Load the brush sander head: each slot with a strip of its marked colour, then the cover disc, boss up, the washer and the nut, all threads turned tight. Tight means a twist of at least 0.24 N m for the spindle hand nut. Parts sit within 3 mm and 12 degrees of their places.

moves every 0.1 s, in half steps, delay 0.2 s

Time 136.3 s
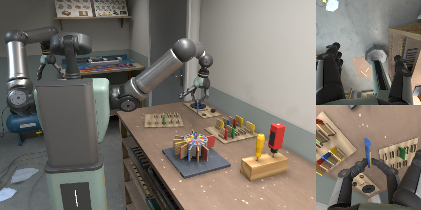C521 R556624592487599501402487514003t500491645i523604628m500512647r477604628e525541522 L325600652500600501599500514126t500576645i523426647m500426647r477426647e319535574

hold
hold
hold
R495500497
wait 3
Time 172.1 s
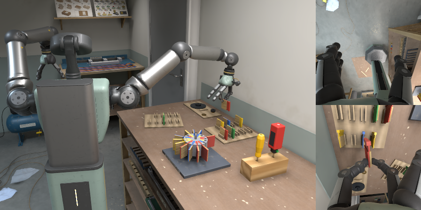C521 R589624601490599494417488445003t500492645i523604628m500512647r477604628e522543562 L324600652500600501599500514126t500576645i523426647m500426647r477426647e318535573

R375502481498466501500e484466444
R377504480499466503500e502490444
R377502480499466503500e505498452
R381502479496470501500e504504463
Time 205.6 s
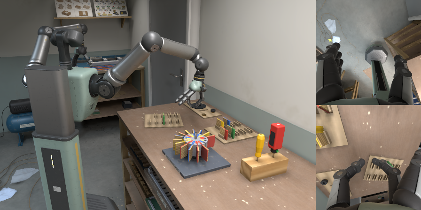C521 R551628592485599494408484464016t500483645i523603629m500516647r477603629e490537568 L350600743500600501597500475126t500576645i523426647m500426647r477426647e318535674

R590500442
R600512435
R606526431501500497500
R600536435
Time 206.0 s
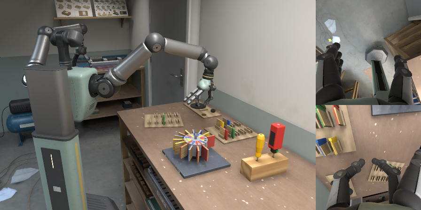C521 R570628581484599494408483465016t500483645i523603629m500516647r477603629e499545581 L350600743500600501597500475126t500576645i523426647m500426647r477426647e318535674

R577548447
R553556463
R527550480
R506536494
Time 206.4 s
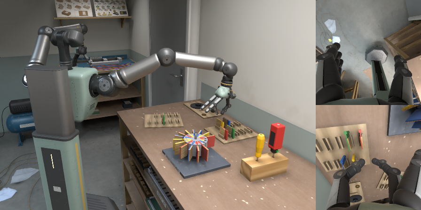C521 R586637570485599494408484465016t500483645i523603629m500516647r477603629e511566584 L350600743500600501597500475126t500576645i523426647m500426647r477426647e318535674

R497518499
R496504499
hold
hold
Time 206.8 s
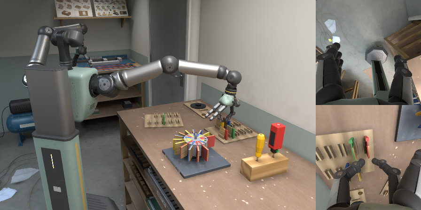C521 R588643568486599495408485465016t500483645i523603629m500516647r477603629e512569583 L349600743500600501597500475126t500576645i523426647m500426647r477426647e318535674

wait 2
R496496499
hold
R496496499
hold
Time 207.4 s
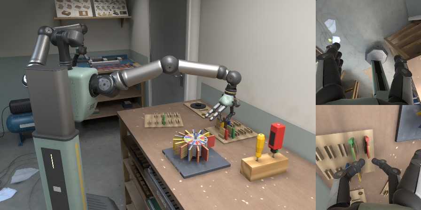C521 R588643569486599495408485465016t500483645i523603629m500516647r477603629e512569583 L350600743500600501597500475126t500576645i523426647m500426647r477426647e318535674

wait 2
R495508497500498500500
R492520496
R492534494500498500500
R491542492500498500500
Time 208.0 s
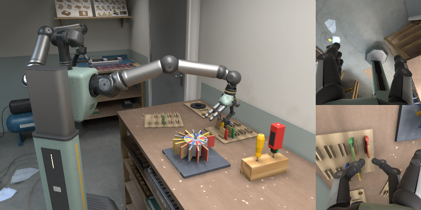C521 R588646568486599494408484464016t500483645i523603629m500516647r477603629e512569583 L349600743500600501597500475126t500576645i523426647m500426647r477426647e318535674

R492538494500498500500
R495524497
R496510499
hold
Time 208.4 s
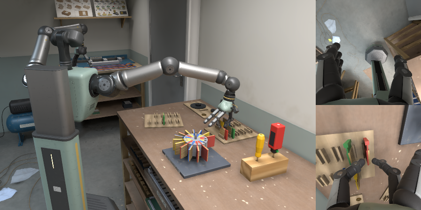C521 R587654568485599494408484463016t500483645i523603629m500516647r477603629e513571581 L350600743500600501597500475126t500576645i523426647m500426647r477426647e318535674

hold
hold
Rt500508500i500501499m500490498r500501499
hold
Rt500507500m500490498
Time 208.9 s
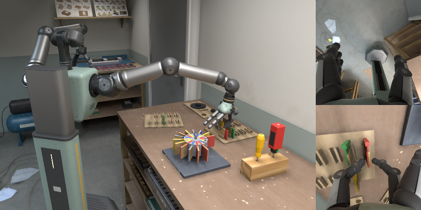C521 R587654568485599494408484463016t500483645i523603629m500516647r477603629e513571581 L350600743500600501597500475126t500576645i523426647m500426647r477426647e318535674

Rt500505500m500492498
Rt500507499m500490497
Rt500509498m500488495
Rt500511497m500487494
Rt500512495
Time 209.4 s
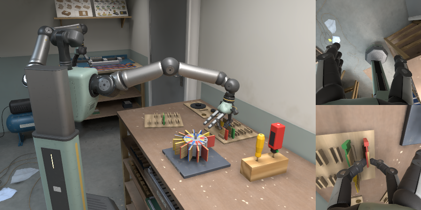C521 R587654568486599494408484463004t500488646i523604628m500509646r477604628e513571581 L349600743500600501597500475126t500576645i523426647m500426647r477426647e318535674

Rt500513494
Rt500514492
hold
hold
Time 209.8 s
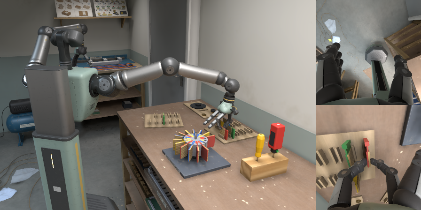C521 R587654568486599494408484463003t500490646i523604628m500510647r477604628e513571581 L350600743500600501597500475126t500576645i523426647m500426647r477426647e318535674

R497484499
R497468499
R497442499
R495422497500502500500
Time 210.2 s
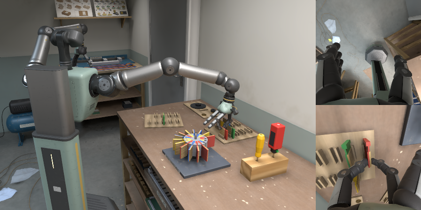C521 R587652568485599494408484463003t500491644i523604628m500512647r477604628e513570581 L350600743500600501597500475126t500576645i523426647m500426647r477426647e318535674

R494412494500514500500e494484515
R490416484500530500500e499496509
R482424460500554500500e502504493
R474436435501574502500
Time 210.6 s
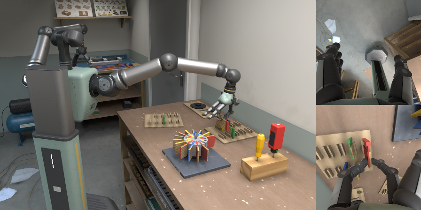C521 R587636567485599495406484470003t500491644i523604628m500512647r477604628e511565583 L349600744500600501597500475126t500576645i523426647m500426647r477426647e318535674

R470456422501586504500
R466470418501592502500
R463482415501596502500e493500448
R464488417501594504500e487490443
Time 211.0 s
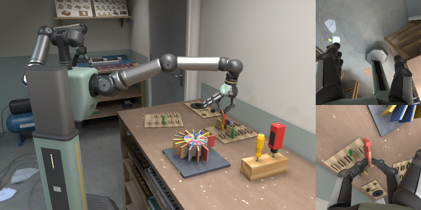C521 R582624554484599505404484525003t500491644i523604628m500512647r477604628e511567575 L350600743500600501597500475126t500576645i523426647m500426647r477426647e318535674

R463494415501596504500e482488441
R462496411501596502500e476482434
R458500406501592502500e467478427
R458500405501584504500e461476427
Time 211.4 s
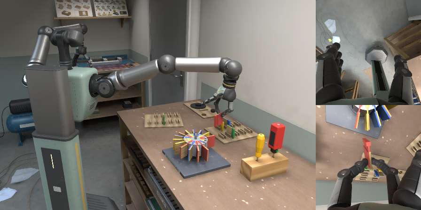C521 R575622536491598515444482581003t500491644i523604628m500512647r477604628e507564561 L349600743500600501597500475126t500576645i523426647m500426647r477426647e318536674

R461504416499564503500e462482437
R469506432499540503500e470488453
R480510458498518501500
R489512479
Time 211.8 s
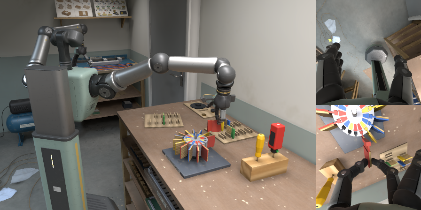C521 R567623516500598519498481598003t500491644i523604628m500512647r477604628e499559547 L349600743500600501597500475126t500576645i523426647m500426647r477426647e318536674

R495506491500500500500
hold
R497498499
hold
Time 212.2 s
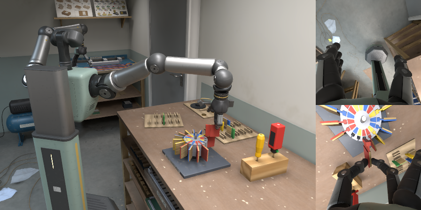C521 R566625513500598519500481598003t500491644i523604628m500512647r477604628e498560545 L350600743500600501597500475126t500576645i523426647m500426647r477426647e318536674

hold
R496500499
R496504499504500499500
R496506499504500501500
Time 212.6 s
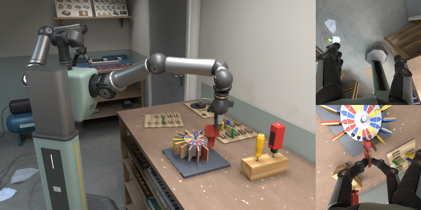C521 R566625514500598519500481598003t500491644i523604628m500512647r477604628e498560545 L350600743500600501597500475126t500576645i523426647m500426647r477426647e318536674

R495504497504500501500
R496504499504500501500
R496504499506500498500
R496506499
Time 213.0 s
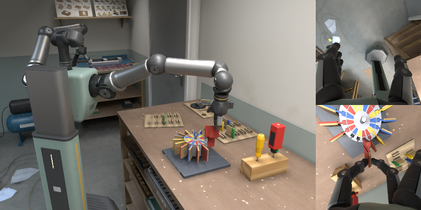C521 R565627514500598522500478598003t500491644i523604628m500512647r477604628e498561543 L350600743500600501597500475126t500576645i523426647m500426647r477426647e318536674

R496506499
R497508499
R497508499
R497510499
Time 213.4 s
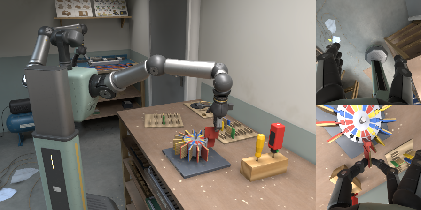C521 R565629514500597524500476597003t500491644i523604628m500512647r477604628e497562542 L349600743500600501597500475126t500576645i523426647m500426647r477426647e318536674

R497508499
R497504499
hold
hold
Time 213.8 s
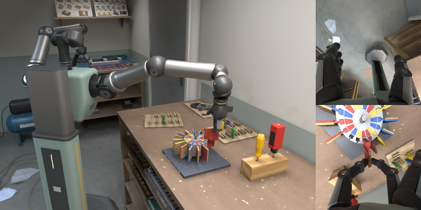C521 R565631514500597524500476597003t500491644i523604628m500512647r477604628e497562541 L350600743500600501597500475126t500576645i523426647m500426647r477426647e318536674

R497506499
R497516499
R496530499
R497540499e496514482
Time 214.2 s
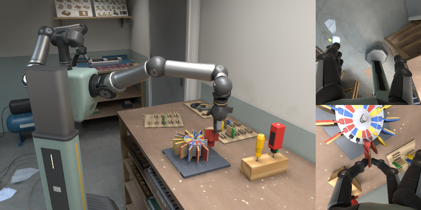C521 R565632514500597524500476597003t500491644i523604628m500512647r477604628e497563541 L349600743500600501597500475126t500576645i523426647m500426647r477426647e318536674

R497542499e494510483
R497536499
R497526499500500500500
R496518499
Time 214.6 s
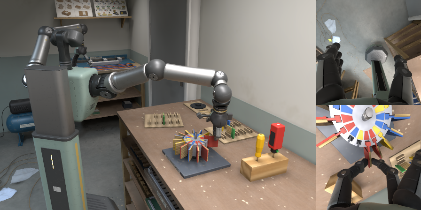C521 R565642514500597524500476597003t500491644i523604628m500512647r477604628e496566536 L350600743500600501597500475126t500576645i523426647m500426647r477426647e318536674

hold
R497500499
hold
hold
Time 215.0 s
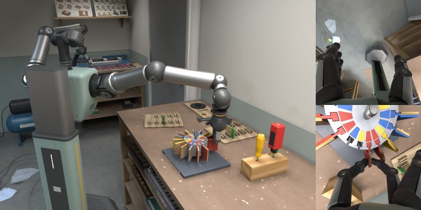C521 R565644514500597524500476597003t500492644i523604628m500512647r477604628e496567535 L350600743500600501597500475126t500576645i523426647m500426647r477426647e318536674

Rt500499501m500488496
Rt500499500m500496499
R497496499m500501500
R495492497
R495482497t500501499m500501500
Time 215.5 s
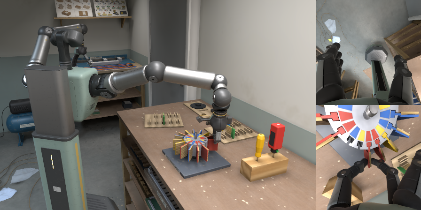C521 R565643514500597524500476597005t500489645i523604628m500512647r477604628e496567536 L350600743500600501597500475126t500576645i523426647m500426647r477426647e318536674

R498472501500498500500t500500499m500501499
R501464510500492500500t500497500m500503500
R504462524500486500500t500495500m500504500
R513468551497470499500t500496500
